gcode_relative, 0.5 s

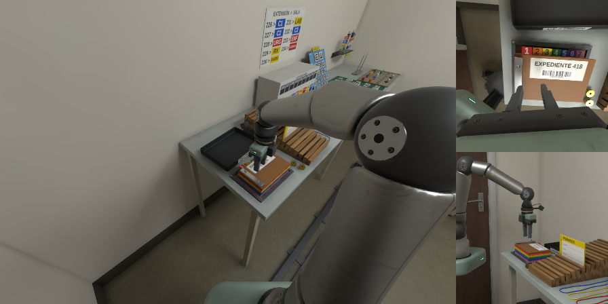R 474 27 110, 0 0 -100, 78 -62 1, 36. Base. Head 0 42. Camera 16 150 588, 74 0 -67, 0 -100 0

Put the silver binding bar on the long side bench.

G91 G1 X-18.2 Y25.3 Z-10.8 A0.2 B0.3 C-8.2 S36.1
